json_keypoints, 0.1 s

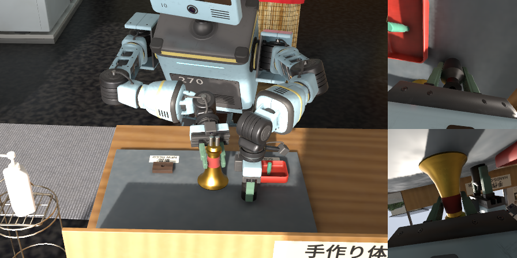R 633 155 88, 87 35 -35, -37 93 0, 40. L 667 263 36, 0 0 -100, 98 19 0, 43. Base. Camera 1740 388 933, -81 -21 -54, -26 97 0
{"right": {"points": [528.4, 113.1, 129.2, 644.0, 127.2, 87.8, 621.8, 182.8, 87.8]}, "left": {"points": [667.1, 263.6, 156.0, 697.8, 269.1, 35.9, 635.9, 257.1, 36.0]}, "base": [0.0, 0.0, 0.000]}

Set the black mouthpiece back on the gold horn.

{"right": {"points": [528.4, 113.2, 129.3, 641.5, 133.7, 87.8, 624.4, 176.4, 87.8]}, "left": {"points": [667.1, 263.6, 155.8, 692.6, 268.2, 35.7, 641.1, 258.1, 35.9]}, "base": [-0.1, -0.1, 0.000]}
